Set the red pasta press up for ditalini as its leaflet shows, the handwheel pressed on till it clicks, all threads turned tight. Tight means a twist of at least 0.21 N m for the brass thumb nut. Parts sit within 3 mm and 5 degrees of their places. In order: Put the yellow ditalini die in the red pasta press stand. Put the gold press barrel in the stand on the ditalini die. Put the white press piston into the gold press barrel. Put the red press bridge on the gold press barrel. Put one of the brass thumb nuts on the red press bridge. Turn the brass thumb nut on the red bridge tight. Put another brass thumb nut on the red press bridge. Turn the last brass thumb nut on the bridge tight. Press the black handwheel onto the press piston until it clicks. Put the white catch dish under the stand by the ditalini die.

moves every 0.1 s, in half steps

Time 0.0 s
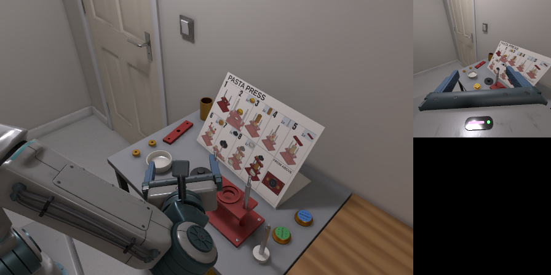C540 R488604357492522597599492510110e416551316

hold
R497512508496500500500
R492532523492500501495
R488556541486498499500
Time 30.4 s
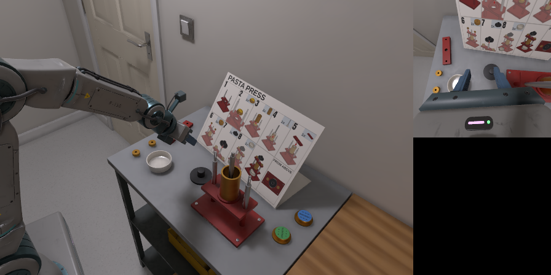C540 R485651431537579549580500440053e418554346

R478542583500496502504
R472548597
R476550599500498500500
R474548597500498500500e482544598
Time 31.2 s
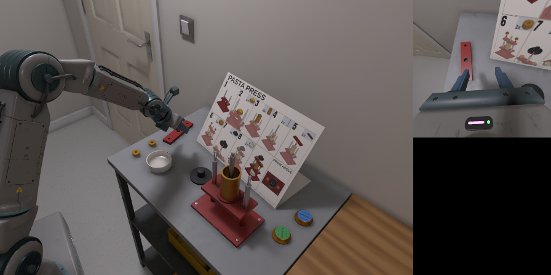C540 R476670469534580549582500443060e412571383

R477544593e462568582
R482536576e466562566
R486528556500500500503e473550547
R493514531e483530528
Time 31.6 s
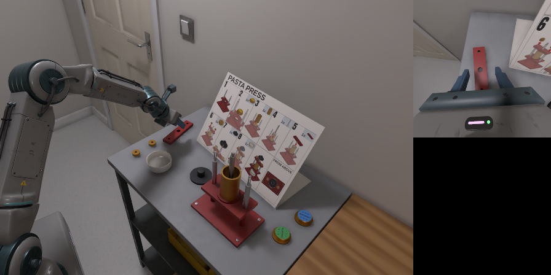C540 R472678485534580549582500443061e405584398

Re493512511
R500500502
hold
hold
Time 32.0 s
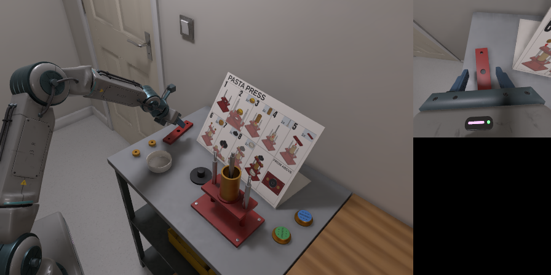C540 R471679487534580549582500443063e404585399

hold
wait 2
R504516504500500500497e503512510
R509534509e506526519
R512548515e512534523
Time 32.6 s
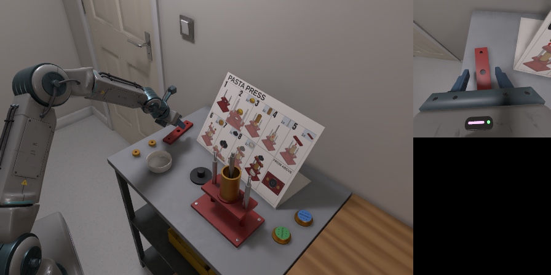C540 R472682488534580549582500443060e405588401

R510550515502498498500e518532520
R507544509
R505532508
R502516504
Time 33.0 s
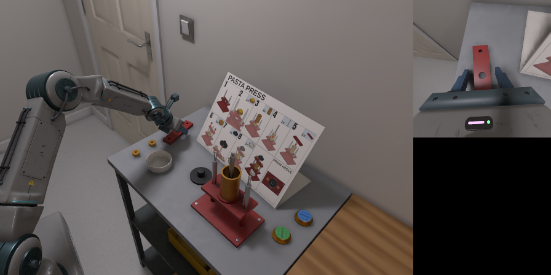C540 R474691490534580550583500444060e408593404

R500506500500500500497
R500500498500500500497
hold
hold
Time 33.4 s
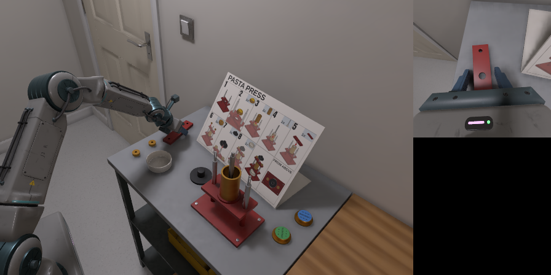C540 R474692490534580550583500444057e409594405

hold
R500500500500500500470
hold
hold
hold
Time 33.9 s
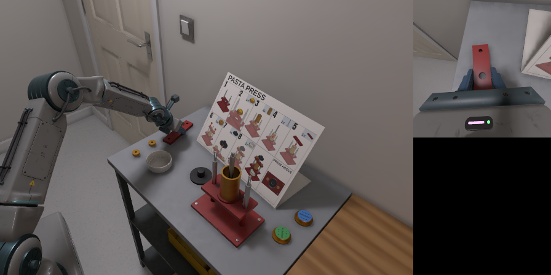C540 R474692490534580550583500444039e409594405

R500488500
R500464498
R507438485500492500500
R512420463500480500500
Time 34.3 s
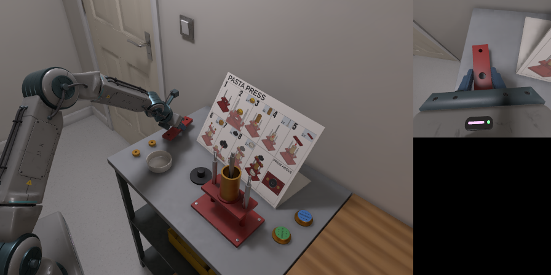C540 R474684489532580551585499447039e408590402

R524416441500472500500
R527418431500466500500
R527422427500464500500
R529422425500466502500
